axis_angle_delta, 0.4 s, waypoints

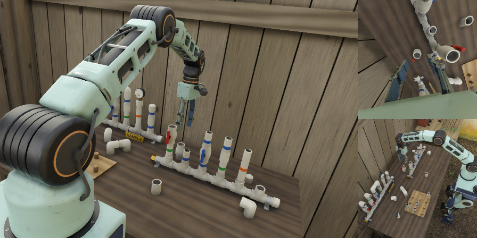R 674 28 177, -1 -1 -100, -98 20 1, 62. Base. Camera -177 -302 564, 85 36 -37, 43 -89 12

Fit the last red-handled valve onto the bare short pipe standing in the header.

position: 0.3 0.6 -7.7; rotation: 0.03 -0.03 -1.00 19.9
